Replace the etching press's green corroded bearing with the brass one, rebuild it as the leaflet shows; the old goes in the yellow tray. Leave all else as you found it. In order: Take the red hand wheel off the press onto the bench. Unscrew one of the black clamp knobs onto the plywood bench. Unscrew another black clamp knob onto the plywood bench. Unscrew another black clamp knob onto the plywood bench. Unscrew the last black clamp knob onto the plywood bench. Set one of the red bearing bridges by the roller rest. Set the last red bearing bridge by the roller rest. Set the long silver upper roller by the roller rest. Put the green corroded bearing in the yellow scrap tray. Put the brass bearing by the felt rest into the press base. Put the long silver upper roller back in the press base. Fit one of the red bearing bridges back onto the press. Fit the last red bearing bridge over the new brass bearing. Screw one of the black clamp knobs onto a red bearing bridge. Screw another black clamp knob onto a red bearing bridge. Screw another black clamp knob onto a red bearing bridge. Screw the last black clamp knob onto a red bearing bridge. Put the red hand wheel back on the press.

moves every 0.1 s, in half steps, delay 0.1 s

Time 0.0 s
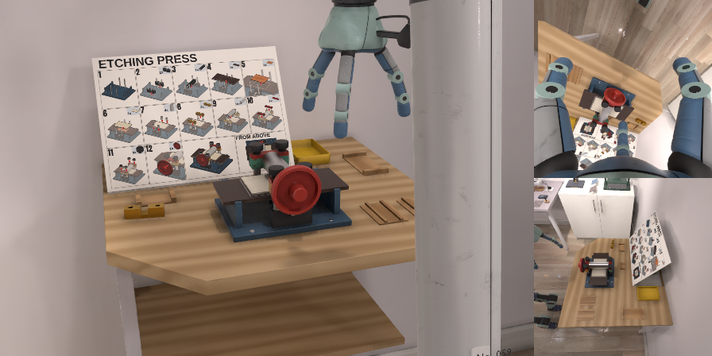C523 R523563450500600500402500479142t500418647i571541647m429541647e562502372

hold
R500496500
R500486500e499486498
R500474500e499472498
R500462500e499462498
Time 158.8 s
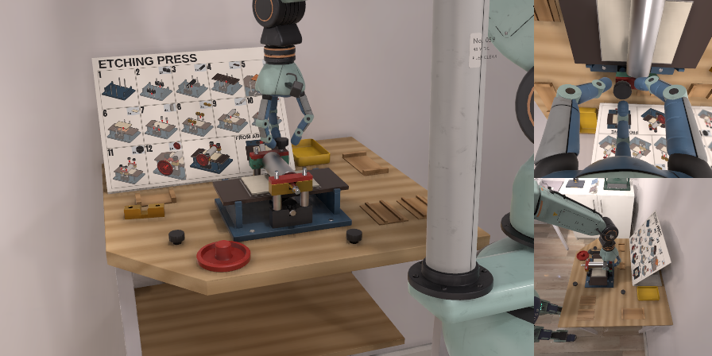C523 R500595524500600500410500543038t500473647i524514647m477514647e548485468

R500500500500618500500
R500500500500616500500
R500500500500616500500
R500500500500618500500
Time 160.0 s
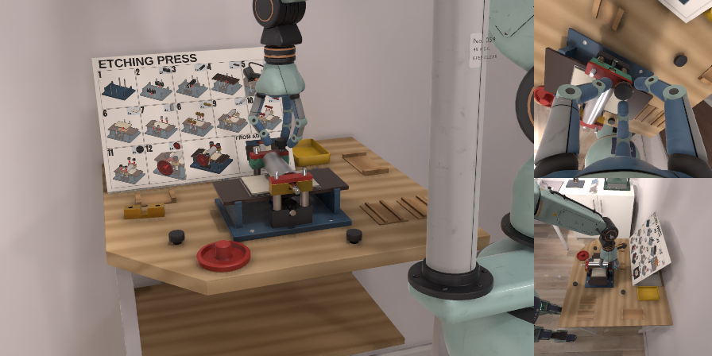C523 R500595524500600500600500500038t500473647i524514647m477514647e548485468

R500506500500618500500
R500504500500592500500t500506500i495497500m504497500
R500502500500544500500t500504500i496498500m504498500
Rt500504498i495497498m505498498
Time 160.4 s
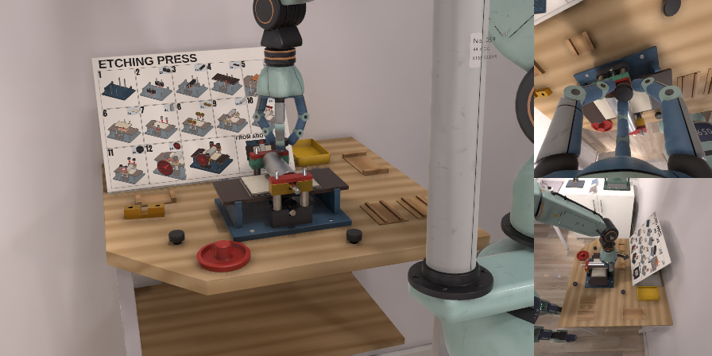C523 R500596524499600500580501439026t500480647i518511647m482510647e548485469

Rt500508497i491495496m509495496
Ri490494495m509495496
R500498500500472500500t500507497
R500498500500424500500
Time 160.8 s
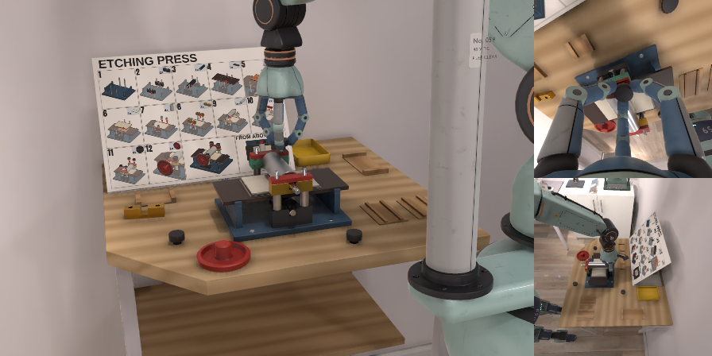C523 R500596524500600500585500447023t500481646i517510646m483509646e548485469

R500498500500394500500
R500498500500384500500t500507497i491493495m510496496
R500498500500382500500t500508497i490492495m511496495
R500498500500382500500t500509496i489491494m513495494
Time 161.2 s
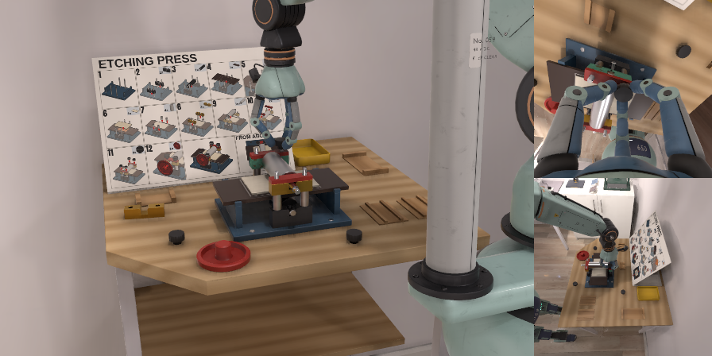C523 R500596524500600500596500529022t500482646i516511646m482509646e547485469

R501498502500382500500t500510496m514495494
R501498502500382500500
R501498502500384500500
R499498503500382500500t500510495
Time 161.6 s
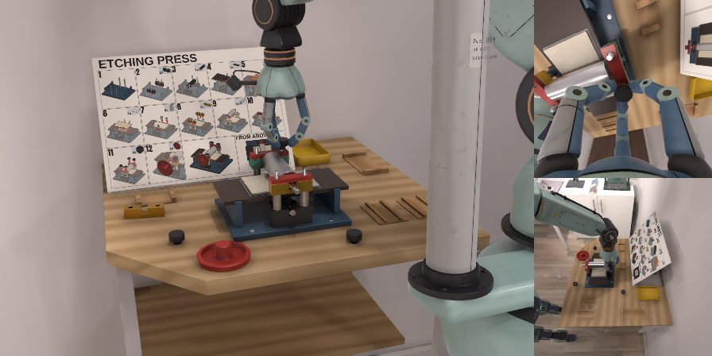C523 R501596524500600500527500596022t500481646i516510646m483508646e547485468

R499498503498382501500
R499498503498382501500m513497494
R499498503501382502500
R498498501501382502500
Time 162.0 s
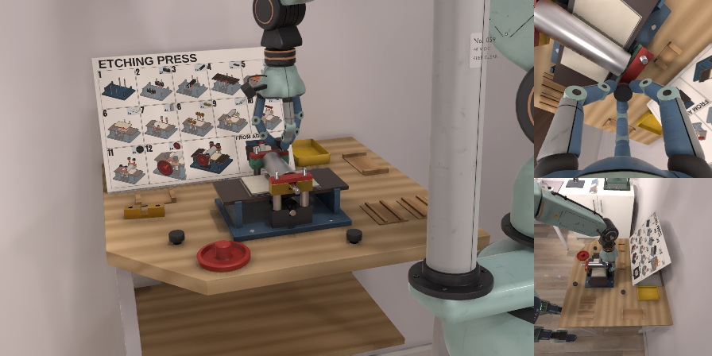C523 R501596524500600500441500581022t500481646i517509646m484509646e548485469

R498498501500382500500
R498500501500384500500
R498500501500382500500
R498500501500382500500
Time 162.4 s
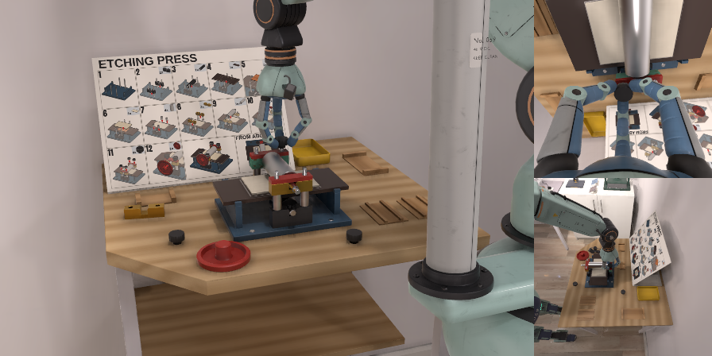C523 R501596524500600500401500516022t500481646i517509646m484509645e548485468

R498500501500382500500
R497500499500382500500i487493494m511495495
R497500499500384500500
R499500498500384500500
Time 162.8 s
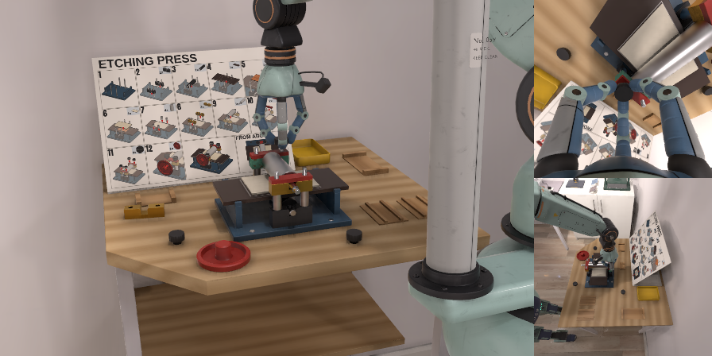C523 R501596524500600500435500424022t500481646i518509646m484509645e548485468

R499498498500382500500
R500494500500382500500i486493493m510494495
R500490500500382500500
R500486500500384500500
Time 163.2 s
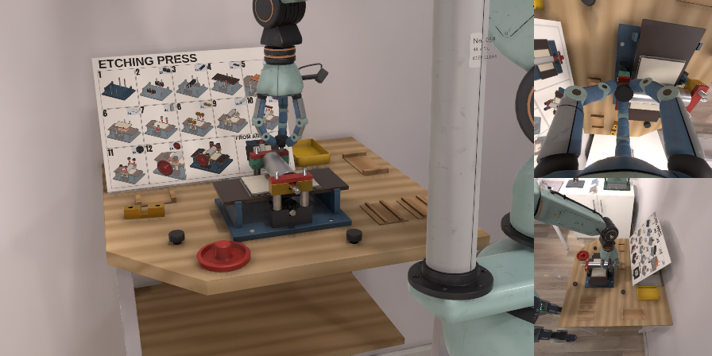C523 R500594524500600500519500402022t500481646i517509646m484509645e548484468

R500488500500410500500
R500494500500458500500
hold
Rt500508497i489493494m509496496
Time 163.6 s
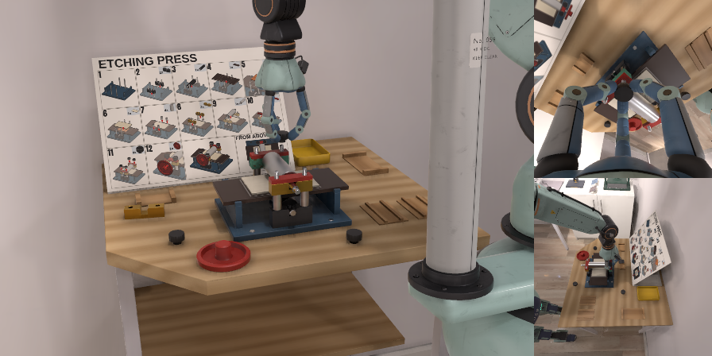C523 R500593524500600501547501412022t500481646i517510646m484509645e548484467

Rt500507497i491495495m507497497
R503496501
R508488503500502500500
R524490509500506500500
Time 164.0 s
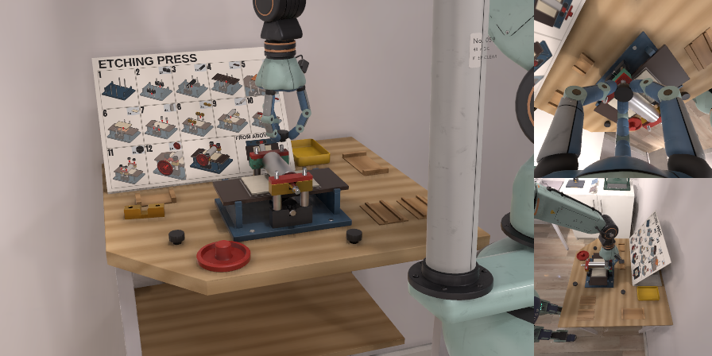C523 R501592524500600501547501411022t500481646i517510646m483509646e549483467

R550506516500514500500
R569526525500520500500
R582542530500522500500
R587552530500524500500
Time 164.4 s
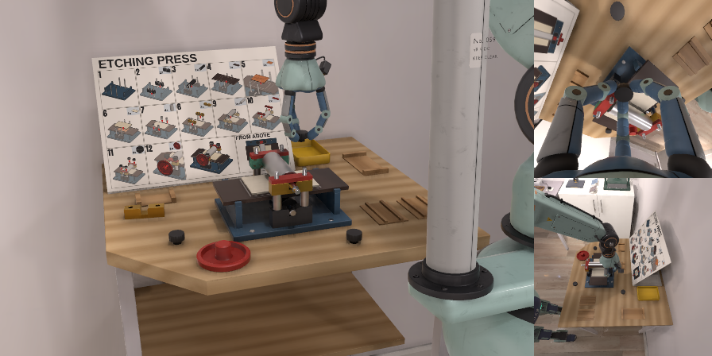C523 R515596529500600500535500406022t500481646i517510646m483509646e554483470

R584558529500524500500
R580566529500522500500t500508497i489493495m509495496
R574572527500520500500t500509496i487492494m511494495
R563572521502516499500t500510496i487492493
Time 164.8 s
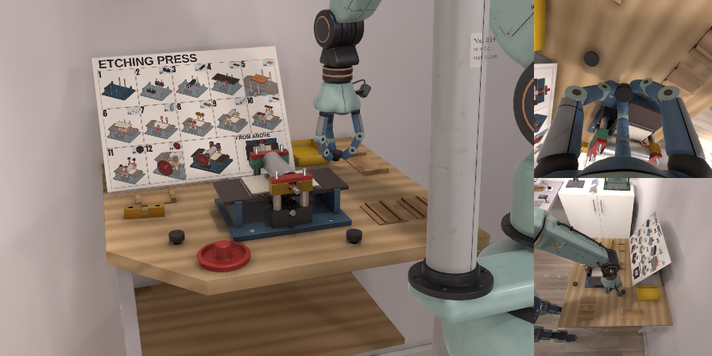C523 R533611535499600500518500402022t500482646i517510646m483509646e560488479

R544568515502512499500
R524554509
R509536505t500508497i489493495m510496496
R500520500t500507497i491494495m508496496
